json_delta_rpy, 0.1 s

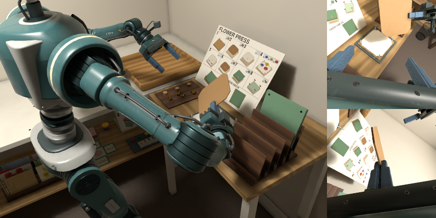R 443 -274 190, 67 74 6, -54 43 72, 2. L 460 -8 258, 25 -75 -62, -95 -32 -1, 110. Base. Camera -162 -832 793, 46 66 -60, 78 -62 -9

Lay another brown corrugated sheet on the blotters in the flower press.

{"right": {"position": {"x": -0.9, "y": 8.5, "z": -13.4}, "rotation": {"roll": 4.5, "pitch": 1.9, "yaw": -5.1}, "grip": 0.00}}
